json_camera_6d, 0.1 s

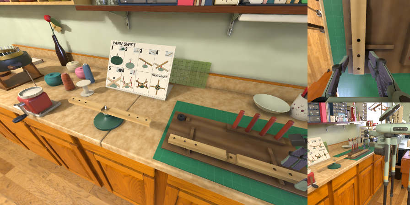R 425 211 379, 0 79 61, 38 -56 74, 54. Base. Camera 446, 0 -80 -61
{"arm": {"position": [0.425, 0.211, 0.379], "rotation": [-0.926, -0.232, 0.297, 0.377, -0.562, 0.736], "gripper": 0.054}, "base": [0.000, 0.000, 0.000]}

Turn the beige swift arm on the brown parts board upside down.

{"arm": {"position": [0.424, 0.216, 0.383], "rotation": [-0.927, -0.229, 0.297, 0.375, -0.561, 0.738], "gripper": 0.054}, "base": [0.000, 0.000, 0.000]}
